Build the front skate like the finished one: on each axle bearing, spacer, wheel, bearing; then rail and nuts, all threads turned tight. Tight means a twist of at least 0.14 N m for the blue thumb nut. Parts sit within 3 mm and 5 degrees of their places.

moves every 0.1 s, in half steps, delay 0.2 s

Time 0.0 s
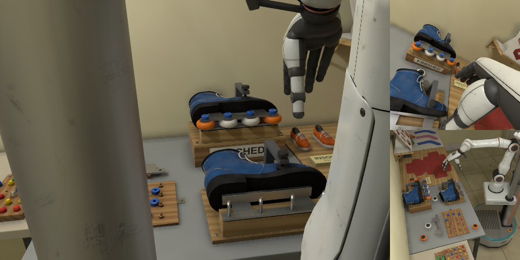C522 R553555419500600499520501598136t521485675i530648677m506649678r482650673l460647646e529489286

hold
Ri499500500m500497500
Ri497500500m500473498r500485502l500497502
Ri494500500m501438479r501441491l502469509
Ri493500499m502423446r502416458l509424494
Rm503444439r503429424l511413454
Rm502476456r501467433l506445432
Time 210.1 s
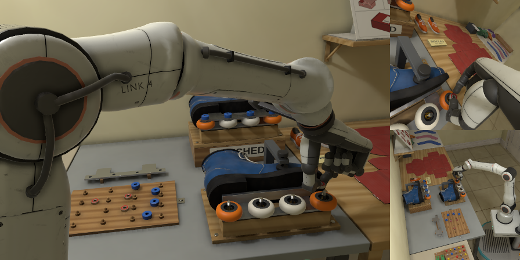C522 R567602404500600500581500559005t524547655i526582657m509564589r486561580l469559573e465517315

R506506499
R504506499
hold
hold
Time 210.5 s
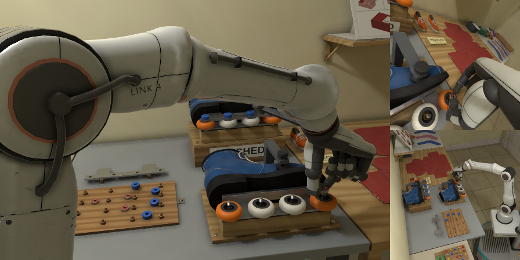C522 R568605404500600500581500559004t525548655i526583658m509564589r486561580l469559573e467518316

hold
R498502498
R498504498
hold
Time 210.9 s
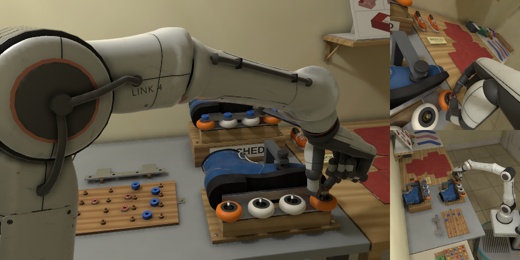C522 R569605404500600500581500559004t525548655i526583658m509564589r486561580l469559573e467518316

hold
hold
R500502500t503518491i503483490m500500501r500500501
R500508500t504527486i505475484l500500501
R498510498t504528484i505473482
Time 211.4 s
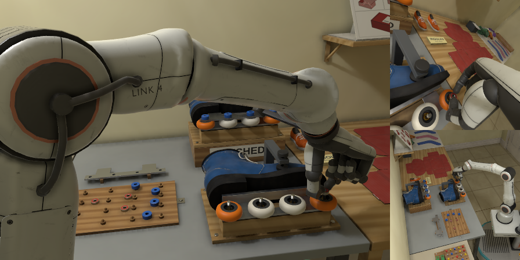C522 R569606404500600500581500559004t525548655i526583658m509564589r486561580l469559573e467518316

R498508500t504529484r499500499l501500500
R500510500t505529484m500500499l501500499
R498516500i506472482
R498522500r500501499
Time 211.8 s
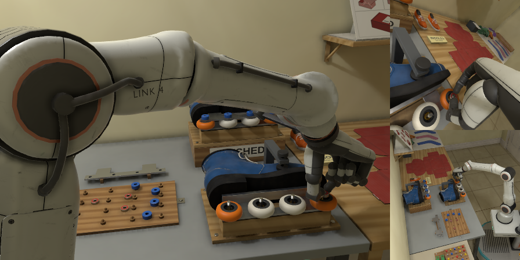C522 R569608404500600500581500559004t524548655i526583658m509564590r486561580l469559573e468518317

R498530498
R498538498
R498540498t504529485
R498536498
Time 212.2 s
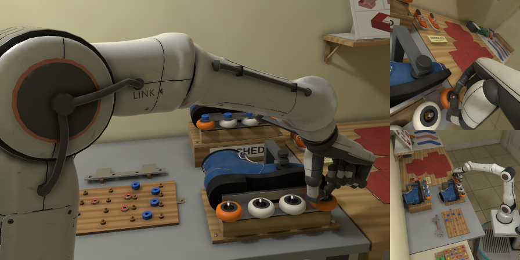C522 R569609404501600501581499559004t524548654i525583658m509564589r486561579l469559572e468518317

hold
hold
hold
R496514499
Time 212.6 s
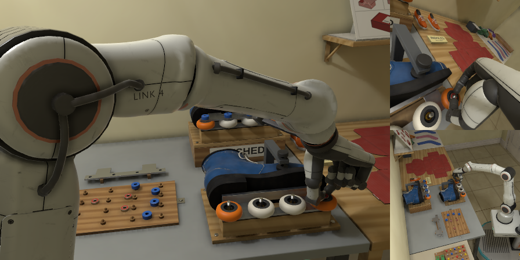C522 R569610404501600501581498559005t524547655i526582656m509564589r486561579l469559572e468518317

R496496499t503523489i504479488
R496494499t501508497i502492497
Rt500499499i500500499l500500501
Rt500497499i498501499l500500501
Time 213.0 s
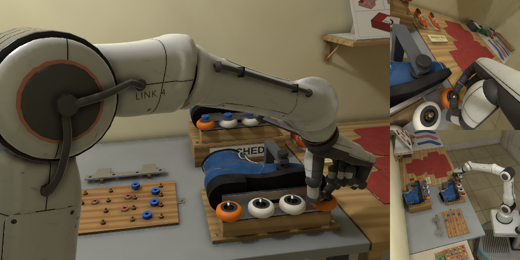C522 R569609404500600500581500559004t524548656i527583658m509564589r486561579l469559572e468518317

Rt500496499i499502499l501500500
Rl501500500
R500498498t500499500i499503500m500499502r500499501l501499501
Rt500502500i499503500m500499508r500497504l501498505
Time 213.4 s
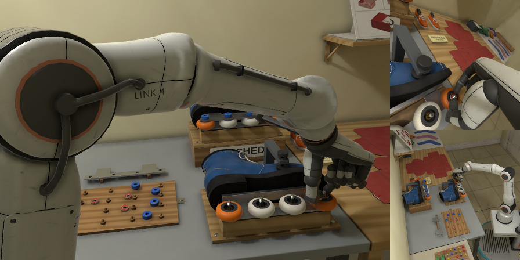C522 R568609404500600500581500559008t524545655i526584657m509564589r486561579l469559573e468518317

R500498498m500499508r501495506l500498504
R498492498m500500509r500498508l501498508
R497486496t500504500i500497500m499499510r500499510l501498508
R497488496t500505500i500495500l501499507
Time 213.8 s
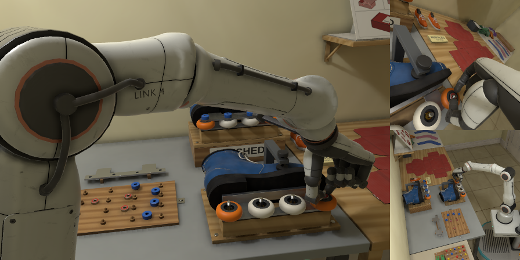C522 R568609404500600500581500559008t524546654i525587657m509563598r486557586l469556578e468518317

Ri501495500
Rt500501500i500497499
Rt501507497i502492496m500501497r500500498l501501497
Rt500498500i500499499m500501500r500500501l501500500
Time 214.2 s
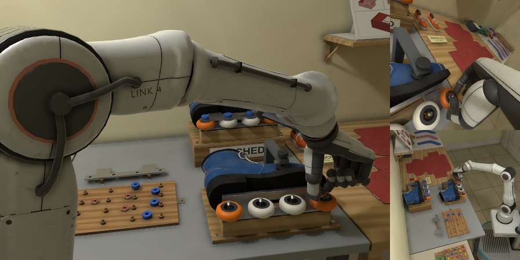C522 R568607403500600500581500559001t524550655i526584657m509561605r486557593l470555585e467518316

Rt501504498i501494498m500500498r500500499l500500498
Rt500498502i499502502m500500502r500500502l500499502
Rt500500501r500500501l500500501
R500502498
R500506498
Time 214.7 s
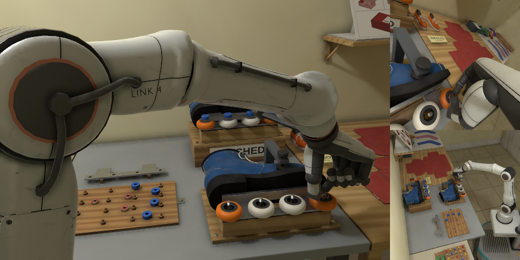C522 R568607403500600500581500559000t525553653i526579655m509561603r486557593l470555583e467518316

R500510498
R498512500
R498516498
R496524499i500501501m499500501
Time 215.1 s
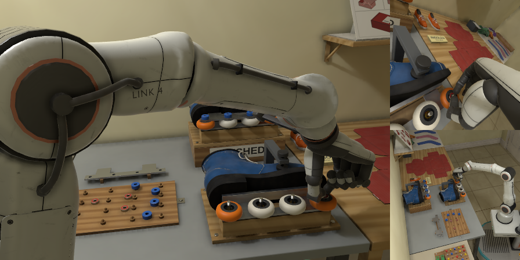C522 R568609403500600500581500559000t525552654i526581657m509562605r486557594l470555585e467518316

R496532499
R496538499i500502502
R498542498i500501501r500500499
R496546499t501503501i500498501m500500497r500501497l500500497
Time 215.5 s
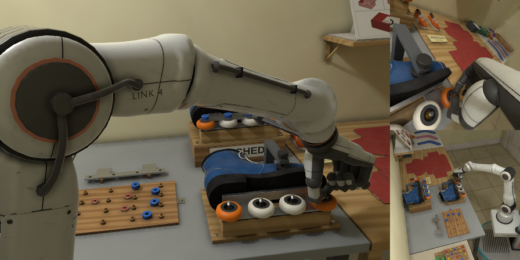C522 R569610403501600501581499559000t524553653i526580655m508561605r486557594l470555585e468518317

R496548499t501507499i500495499m501500495r500500496l501500496
Rt502512498i501491498r500500496l501501496
Rt502514497i501489497m501500495r500500496l501501496
Rt503513497m500500496r500500496l501501496
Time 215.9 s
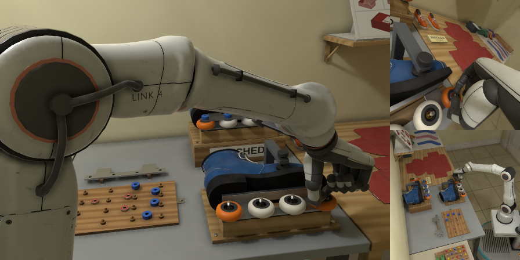C522 R569611403502600502581498559000t524553651i527579652m508562603r486558591l470556582e468518317

R495542497m500500496r500500496
R495524497t503512497i502491497m500500496r500501496l500501497
R495506497t502509498i501493498
R497504496t501502499i501497499m500500501r500500501l500500501
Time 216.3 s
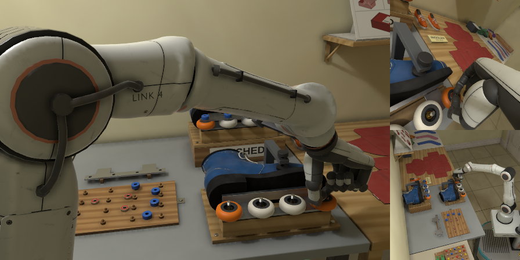C522 R569611404501600502581498559000t523554651i527578652m509562597r486557586l470557578e468518317

R498504498t500498499i500500499m500500503
Rt500497499i500501499
Rt500497499i500502499r500500501
Rt500497500i499502500
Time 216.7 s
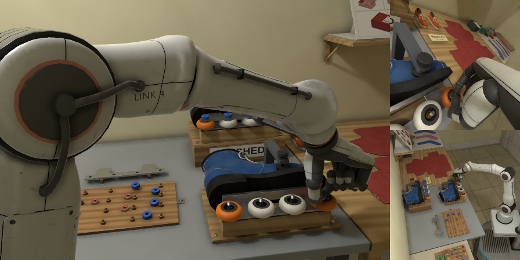C522 R568611403500600500581500559000t524554651i527579653m509562597r486557586l470557577e468518317

R498502498t500497500i499503501
hold
Rt500498500i499503501
hold
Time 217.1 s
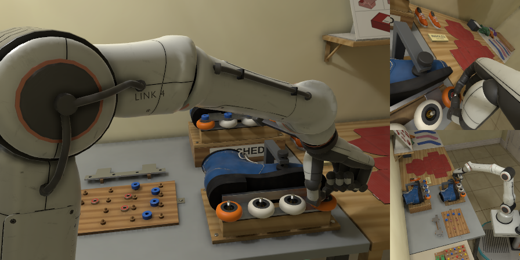C522 R568611403500600500581500559000t523551650i527580652m509562598r487557587l470557578e468518317

hold
Rt500501500
R500500500i499502502
R500490500
R500478498
R500466498t500499501i499502501m500500501r500500501l501499501
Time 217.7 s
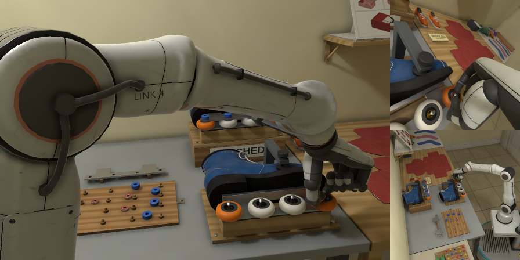C522 R568611403500600500581500559001t523550650i526582652m509562598r487557587l470557578e468518317

R496458501t500496503i499504502m500500503r500500503l501499503
R482446503t501491503i499508502m500499504r499501504l500499505
R467436506t501492503i499508502m500499504r499500503l500499505
R445432512m500500503r499500503l500500503
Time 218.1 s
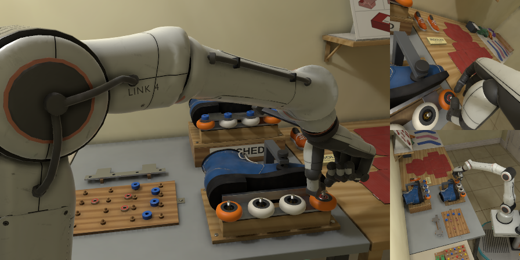C522 R568603403500600500581500559005t523548652i525586655m509562600r487557589l470556580e466517316

R428434517t500497501m500501503r500500503l500500502
R410448520r500500502
R402466522
R398484522m499500501
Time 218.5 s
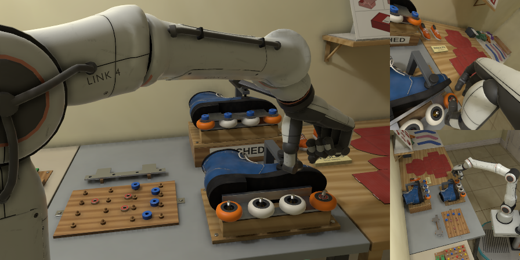C522 R555589406501600500581499559016t524540654i525593656m509561604r486558593l469555584e459516311

R394494523r500500501l501500500
R394500523m500500501
R393500525
R395502525
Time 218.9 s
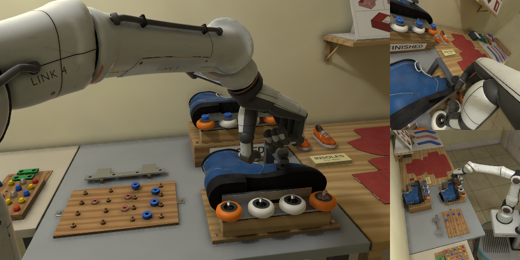C522 R533586411501600500581499559016t524539655i525593656m508562605r486557594l470555585e451515303

R395504525
R394512523
R398518522
R398530522499498504500
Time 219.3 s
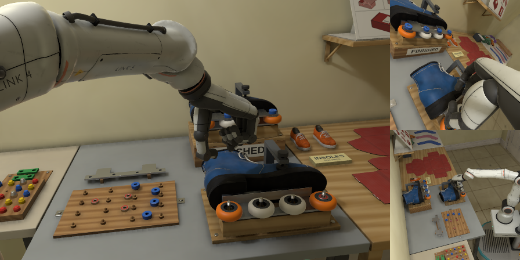C522 R511586416502600500581498558017t524539655i525593656m509562605r486557594l470555585e448515297

R401536524
R402542522
R404542521
R404544521
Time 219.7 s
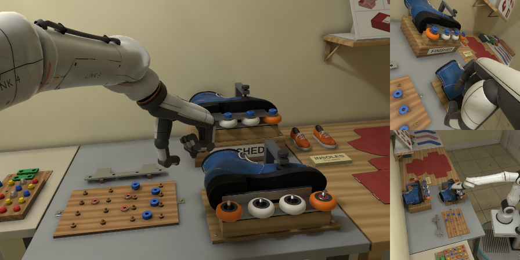C522 R489593421502600500581499559017t524539655i525593656m509562606r486557594l470555585e450515296

R404544521
R404542521
R402542522
R404542521
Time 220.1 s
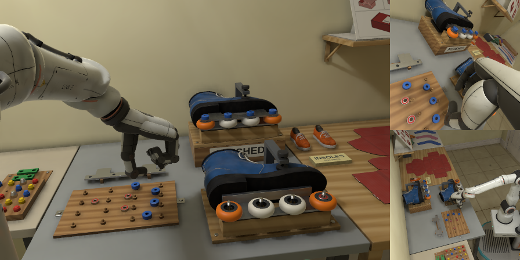C522 R469602426502600500581499559017t524539655i525593656m509562606r486557594l470555585e451515301

R406542521
R406542519
R408540519
R416538519
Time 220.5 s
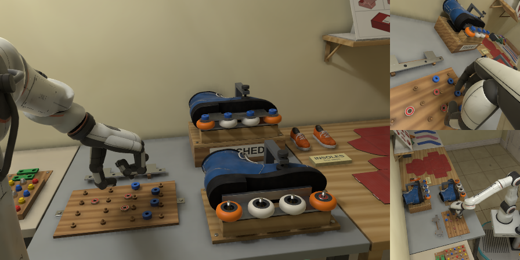C522 R448611431502600500581499559017t524539655i525593656m509562606r486557594l470555585e449516311

R428536517
R447532512
R465530506
R484518503
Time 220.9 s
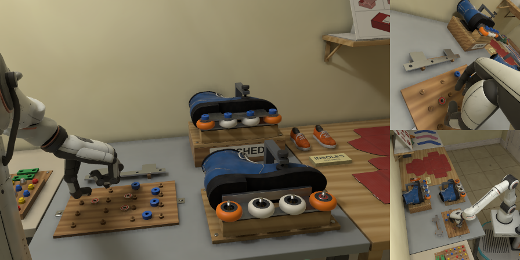C522 R429620435502600500581499559017t524539655i525593656m509562606r486557594l470555585e442518323

hold
hold
R502498498500500502500
hold
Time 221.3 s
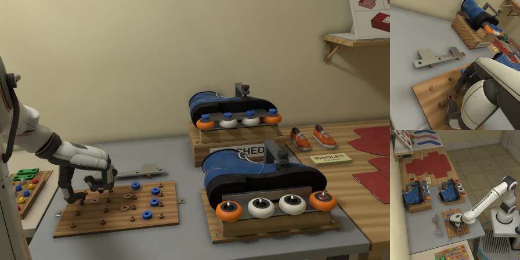C522 R427623436501600500581499559017t524539655i525593656m509562606r486557594l470555585e441519325

R504504501
R509518503
R509526503
R506520501
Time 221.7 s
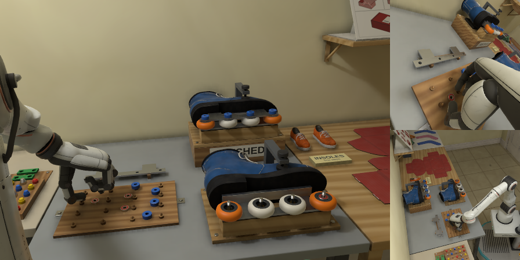C522 R427624436500600500581500559017t524539655i525593656m509562606r486557594l470555585e441519325

R502508500
R502502498
hold
hold
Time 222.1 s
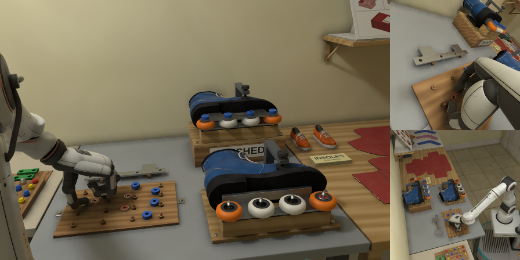C522 R428628436500600500581500559017t524539655i525593656m509562606r486557594l470555585e440519327

Rt500505500i500496500
hold
Ri500496500
Rt500502500i500495500
Rt500502500
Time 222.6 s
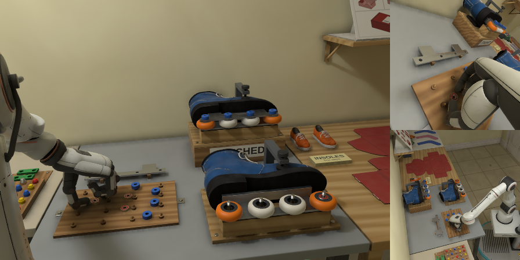C522 R428628436500600500581500559012t524543655i525590656m509562606r486557594l470555585e440519327

Rt500502500i500495500
Rt500503500i500495500
Rt500503500i500495500
Rt500504500i501495500
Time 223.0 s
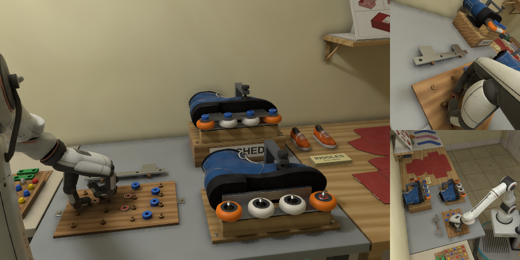C522 R428628436500600500581500559006t524546655i525585657m509562605r486557594l470555585e440519327

Rt500501499i500498499
Rt501505497i501495497m500500497r500500497l500500498
Rt501509495i501492495m500499495r500500496l501500496
Ri502491495r500500496
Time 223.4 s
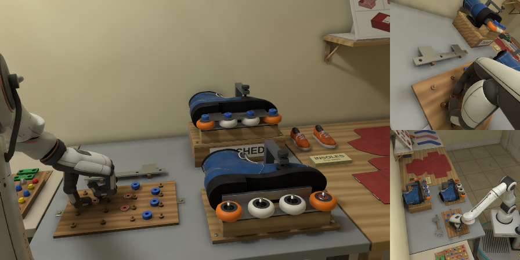C522 R428628436500600500581500559004t524547655i526583657m509562606r486557594l470555585e440519327

Rt501511495i502490495m500500495r500500496l501501496
Rm500500495r500500496l501501496
Rr500501496
Rm500500496r500501496l500501497
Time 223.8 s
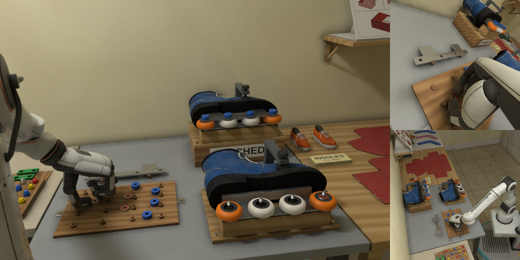C522 R428628436500600500581500559004t524547655i526583657m509561600r486557589l470556580e440519327

Rm500500496r500501496l500501497
hold
R504498499m500501496r499501496l500501497
hold
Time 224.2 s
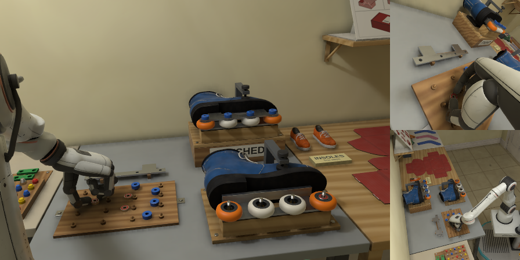C522 R428628436500600500581500559004t524547655i526583657m509561594r486558584l470557576e440519327

hold
R502498498m500502498r500502498l500501499
hold
hold
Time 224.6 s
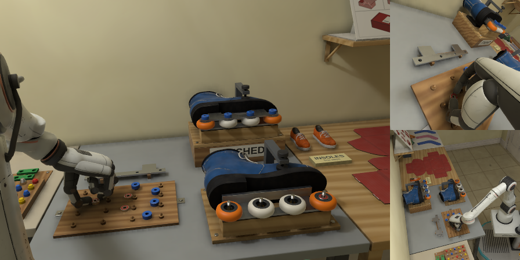C522 R428628436500600500581500559005t524547655i526583657m509564589r486560579l469559572e441519327

R502496498
R502494498
R502488498
R504482499
R515470495
R533460490
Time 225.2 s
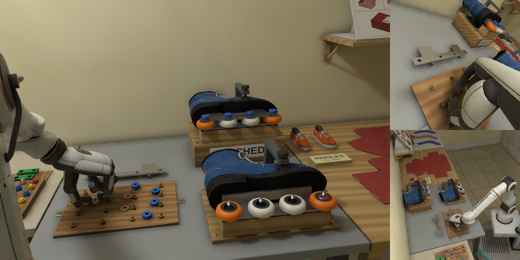C522 R428627436500600500581500559005t524547655i526583657m509564589r486560579l469559572e441519326

R558454481
R579452476
R591450473
R597450472
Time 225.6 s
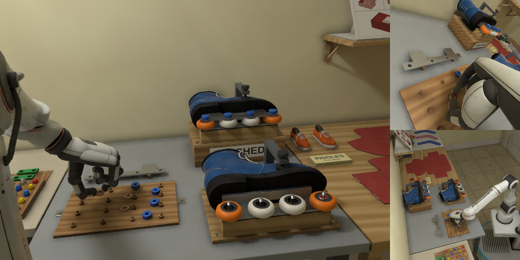C522 R435619434500600500581500559005t524547655i526583657m509564589r486560579l469559572e444517320

R596450470
R596450470
R598450470
R598452470
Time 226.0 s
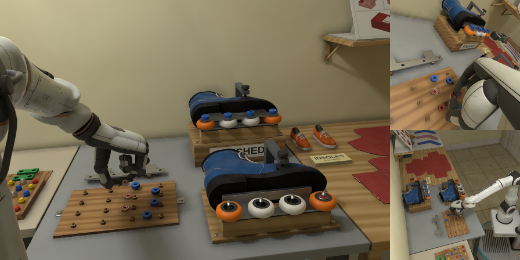C522 R455609429499600500581501559005t524547655i526583657m509564589r486560579l469559572e450515308

R597450472
R597450472
R598454470
R600460470
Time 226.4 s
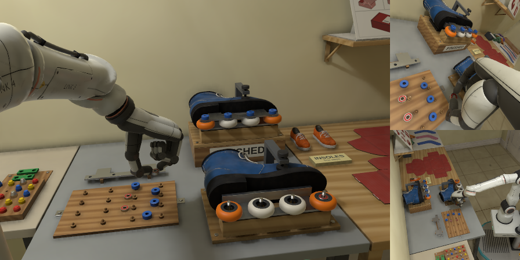C522 R476598422499600500581501559005t524547655i526583657m509564589r486560579l469559572e451515297

R604470471
R604484471
R606494469
R608496468
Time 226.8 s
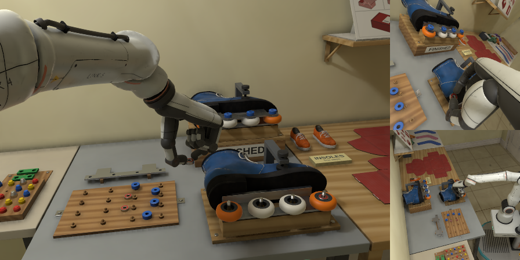C522 R497590416499600500581501559005t524547655i526583657m509564589r486560579l469559572e448516293

R608498468501502496500
R606504469
R604516469
R598526470
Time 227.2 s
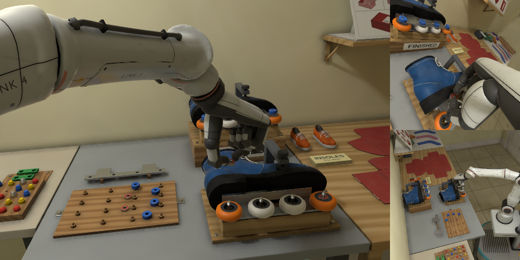C522 R520589410499600500581501559005t524547655i526583657m509564589r486560579l469559572e447515296

R581538475
R564544482
R545542488
R531534492
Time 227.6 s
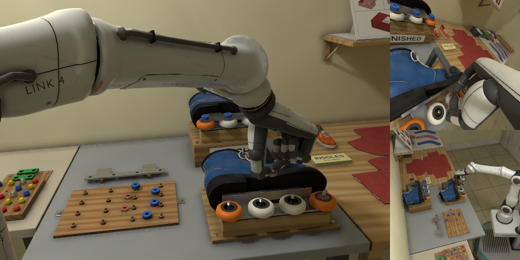C522 R541594403499600500581501559005t524547655i526583657m509564589r486560579l469559572e451515303

R516520497
hold
hold
hold
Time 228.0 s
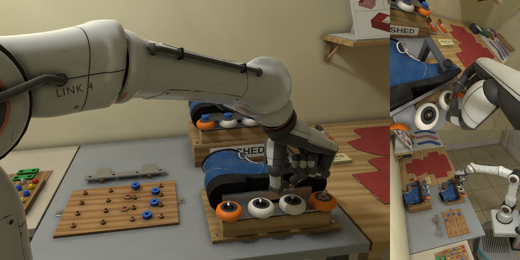C522 R549601402499600500581501559005t524547655i526583657m509564589r486560579l469559572e454515306

hold
hold
R498500500
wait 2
R498498498
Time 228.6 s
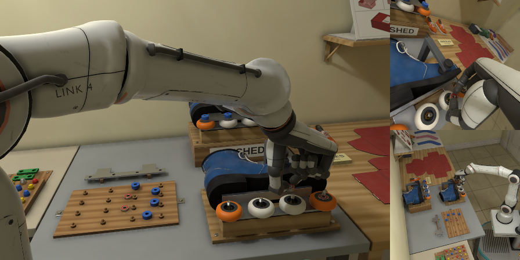C522 R548601402500600500581500559005t524547655i526583657m509564589r486560579l469559572e454515306

hold
R500500500
R506506499
R510512498
R508514499
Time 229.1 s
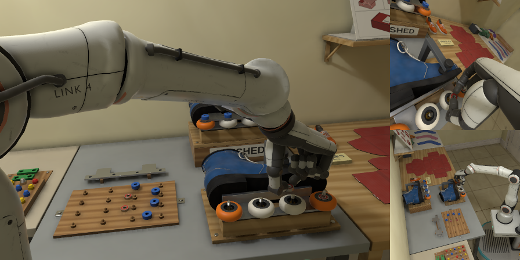C522 R548601402500600500581500559005t524547655i526583657m509564589r486560579l469559572e454515306

R506510499
R506508499
R504506499
R500504500
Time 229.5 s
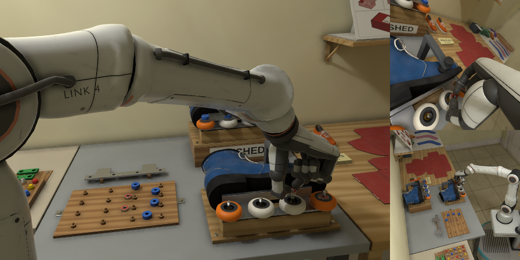C522 R550604402500600500581500559005t524547655i526583657m509564589r486560579l469559572e455515308

hold
R500500498
hold
hold
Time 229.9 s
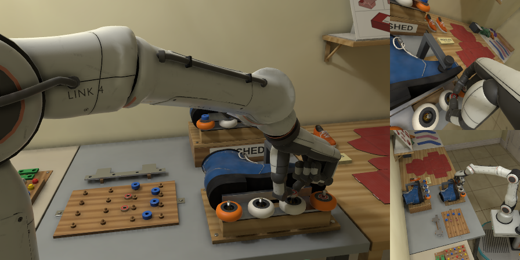C522 R551605402500600500581500559005t524547655i526583657m509564589r486560579l469559572e456515308

hold
R498500500
R498502500
hold
R500502498
hold
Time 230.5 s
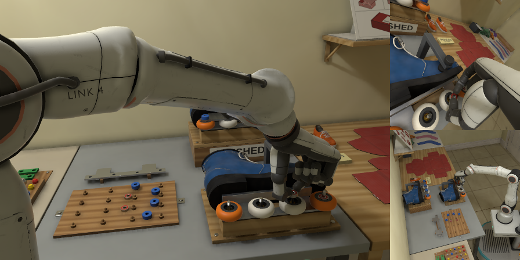C522 R551606402500600500581500559005t524547655i526583657m509564589r486560579l469559572e456515308

hold
R500502500t501514494i502487494m500500501r499501500
R500506500t503522489i504479488m500499502r500500501l501499501
R500510500t504528485i506474484m500500501l501500501
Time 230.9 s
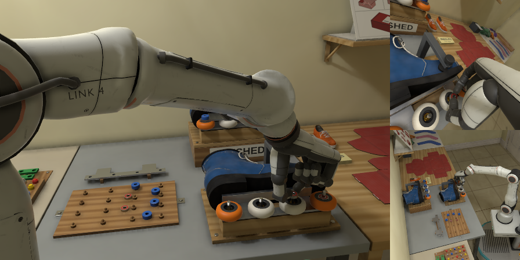C522 R551606402500600500581500559005t524547655i526583657m509564589r486560579l469559572e456515308

R498512500t503526486i505476485m500500499r500501500
R498518500t503529485i505474483l500501499
R500524500
R500532500
